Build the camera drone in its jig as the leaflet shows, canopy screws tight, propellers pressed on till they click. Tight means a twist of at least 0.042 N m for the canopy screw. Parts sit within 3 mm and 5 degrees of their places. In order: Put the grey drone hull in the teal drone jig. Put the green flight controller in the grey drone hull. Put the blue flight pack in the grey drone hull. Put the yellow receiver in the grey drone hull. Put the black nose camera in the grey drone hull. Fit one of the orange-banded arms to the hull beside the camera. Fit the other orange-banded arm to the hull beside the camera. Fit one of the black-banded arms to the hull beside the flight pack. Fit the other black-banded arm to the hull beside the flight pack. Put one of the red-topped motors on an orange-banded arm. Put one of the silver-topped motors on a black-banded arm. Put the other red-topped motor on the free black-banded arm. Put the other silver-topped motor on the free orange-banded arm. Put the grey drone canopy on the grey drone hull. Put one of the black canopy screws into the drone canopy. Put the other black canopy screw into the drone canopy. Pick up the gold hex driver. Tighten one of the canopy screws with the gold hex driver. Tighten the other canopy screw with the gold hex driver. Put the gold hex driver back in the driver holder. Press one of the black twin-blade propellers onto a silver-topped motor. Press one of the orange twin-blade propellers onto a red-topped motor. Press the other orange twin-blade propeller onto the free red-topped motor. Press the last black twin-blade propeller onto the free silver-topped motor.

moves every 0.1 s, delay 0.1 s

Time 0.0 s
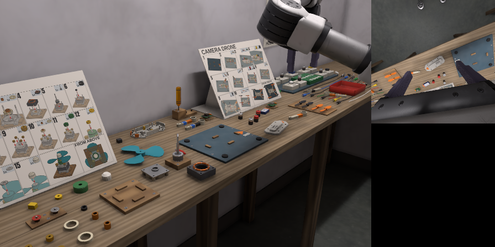C521 R595564540500600501418501442110e553518460

hold
R498502500500495500500
R496504501500488500495
R492508502500478500500
R489511502500469500492e496510499
R486513502500463500500e495511498
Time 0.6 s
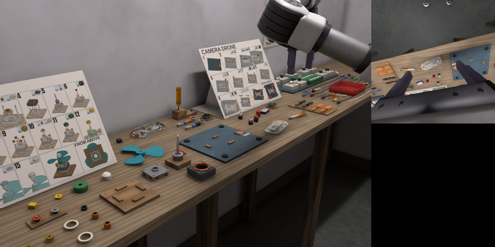C521 R593566541500600501433500425110e553518460

R486514503500462500494
R486514503500462501500
R487514502500462501497e497506498
R486514502500462500500e495512499
R486514503500462500496e497507498
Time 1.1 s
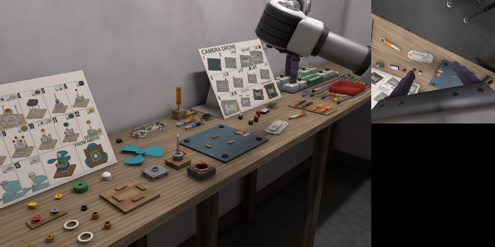C521 R585574542500600500502500400096e551522458

R486514503500461500500e500499497
R487513502500461501497e501496497
R486513502500462500500e499501497
R486513502500462500497e495513499
R486514503500462500500e495513499
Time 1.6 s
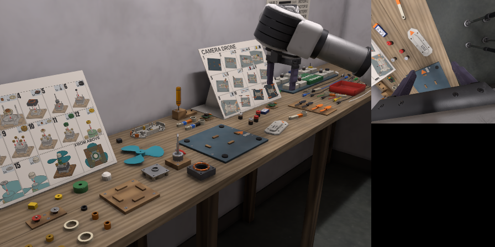C521 R578581543500600500566500425086e550524457

R487514503501462501497e498505499
R486514503500461501500
R486514502500461500496
R487514502500462500500
R486513503500462501497
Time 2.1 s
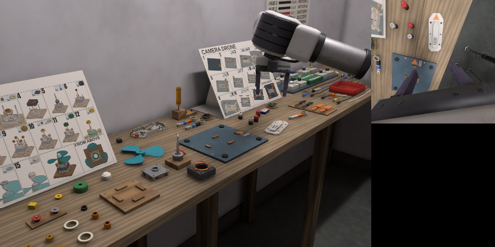C521 R571588545500600500598499478079e550525457

R486513503500462501500
R487514503501462500497
R487514502501462500500
R486513502500462501500
R488511502500466501500
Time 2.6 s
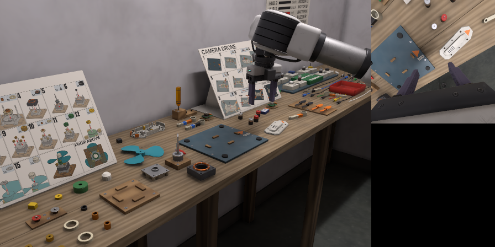C521 R564595546501600500589500545073e550525457

R491509502500474500500
R494506501500484500500
R498502501500493500497
R500500500500499500497
R500500500500501500497
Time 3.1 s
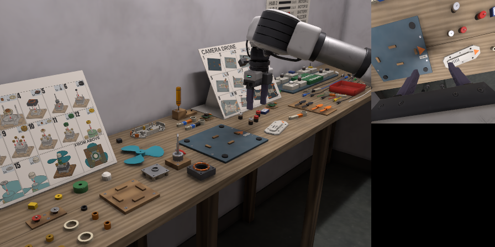C521 R561598547500600500570500572073e550524458

R500500500500500500497
R500500500
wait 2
B501501501
B507504504
B519509509
